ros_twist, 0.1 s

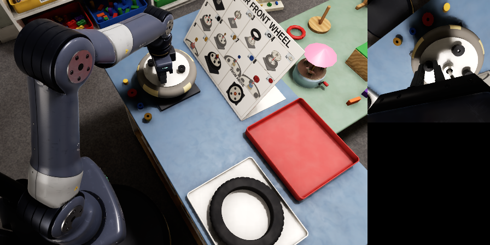R 480 259 105, -1 0 -100, 23 97 -1, 24. Base. Camera 249 -266 843, 24 41 -88, 86 -51 0

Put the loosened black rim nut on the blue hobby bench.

twist: {linear: {x: -0.001, y: -0.001, z: 0.000}, angular: {x: 0.07, y: -0.06, z: 2.20}}
gripper: {position: 0.000}
cmd_vel: {linear: {x: 0.000, y: 0.000}, angular: {z: 0.00}}
